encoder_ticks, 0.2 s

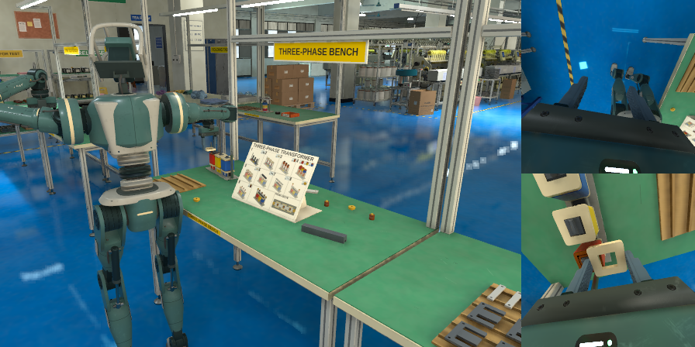R joints 61 75 -66 77 -96 85 -2, 437 -537 953, -1 1 -100, -5 100 1, 58. L joints 126 71 -95 125 -64 107 -124, 318 289 1188, 0 0 -100, 0 -100 0, 71. Torso joints 459. Base. Camera -1655 348 1506, 82 -48 -30, -51 -86 0
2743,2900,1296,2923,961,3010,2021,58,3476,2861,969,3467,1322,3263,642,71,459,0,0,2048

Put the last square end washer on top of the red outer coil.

2766,2859,1302,2798,941,3021,1945,52,3476,2862,969,3468,1323,3263,642,71,459,0,0,2048
